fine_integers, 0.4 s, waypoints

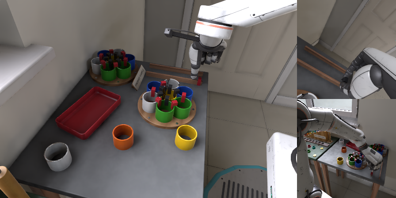R 492 -191 53, 0 -6 -100, 9 -99 6, 0, tips 22 51 175, 23 82 177, 9 63 90, -15 60 80, -31 59 72. Base. Camera 432 476 493, 25 -70 -67, -93 -37 5
49189,-19072,5346,30739,1340,-20,31,2186,5088,17511,2315,8159,17655,922,6339,8979,-1455,6037,8014,-3101,5931,7249,0,0,0

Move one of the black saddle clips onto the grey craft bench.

49131,-19107,2764,30737,1339,-26,0,2368,6938,16881,2642,6335,16952,916,6339,8966,-1481,6080,8000,-3036,5927,7231,-11,-2,0
